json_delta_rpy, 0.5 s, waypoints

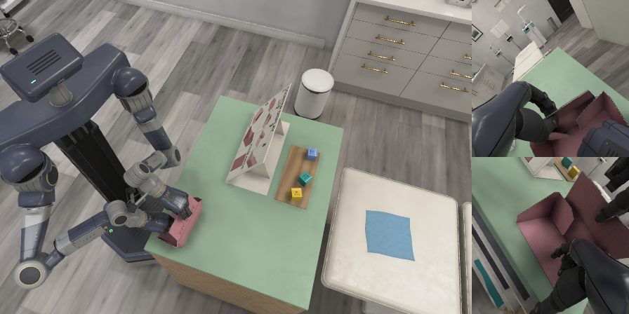R 375 -43 17, -3 -2 -100, 72 69 -4, 67, tips 15 -12 123, 15 97 126, 6 43 74, -10 40 66, -22 39 59. L 445 19 123, 17 4 -98, -95 -25 -17, 0, tips 18 -45 121, 23 -58 125, 8 -58 124, -10 -43 56, -22 -42 51. Base. Camera 835 -185 1209, -30 42 -86, 79 61 2

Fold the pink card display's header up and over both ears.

{"right": {"position": {"x": 0.2, "y": -3.0, "z": -7.1}, "rotation": {"roll": -1.6, "pitch": 1.3, "yaw": -0.4}, "grip": 0.69, "thumb": {"thumb_x": 0.6, "thumb_y": 0.1, "thumb_z": -0.1}, "index": {"index_x": -0.1, "index_y": -3.0, "index_z": 0.6}, "middle": {"middle_x": 0.0, "middle_y": 0.0, "middle_z": 0.1}, "ring": {"ring_x": 0.0, "ring_y": -0.1, "ring_z": 0.0}, "little": {"little_x": 0.3, "little_y": -0.1, "little_z": -0.3}}, "left": {"position": {"x": -0.5, "y": -1.1, "z": -1.2}, "rotation": {"roll": -0.1, "pitch": 0.8, "yaw": 0.0}, "grip": 0.13, "thumb": {"thumb_x": -0.8, "thumb_y": 12.9, "thumb_z": 1.6}, "index": {"index_x": 0.1, "index_y": -10.3, "index_z": 0.2}, "middle": {"middle_x": 0.6, "middle_y": -10.5, "middle_z": 0.3}, "ring": {"ring_x": -0.1, "ring_y": 0.9, "ring_z": 1.9}, "little": {"little_x": 0.2, "little_y": 0.5, "little_z": 2.0}}, "base": {"forward": 0.1, "left": -0.1, "turn_left": 0.0}}
